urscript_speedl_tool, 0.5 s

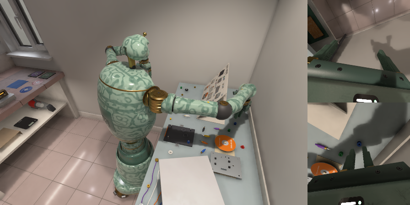R 515 780 782, 0 100 1, 91 0 42, 21. L -108 723 1288, 1 100 1, -62 0 78, 110. Base. Camera 857, -3 63 78, 100 5 0

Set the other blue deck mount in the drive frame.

speedl(in_tool([-0.009, 0.001, 0.059, 0.01, 0.00, 0.51]), a=5) # right
rq_move(181) # right
speedl(in_tool([0.000, 0.000, 0.000, 0.00, 0.00, 0.00]), a=5) # left
rq_move(0) # left
set_base([0.000, 0.000, 0.000])
